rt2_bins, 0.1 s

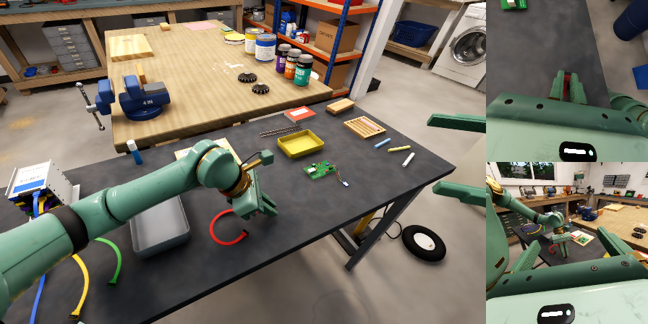R 472 -155 285, 2 100 -7, 97 -1 25, 110. L 473 70 34, 26 -58 -77, -92 -40 -1, 13. Camera 154 28 491, 68 25 -69, 34 -94 0

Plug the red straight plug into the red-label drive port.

0 128 128 128 128 128 128 0 128 132 131 131 129 141 254
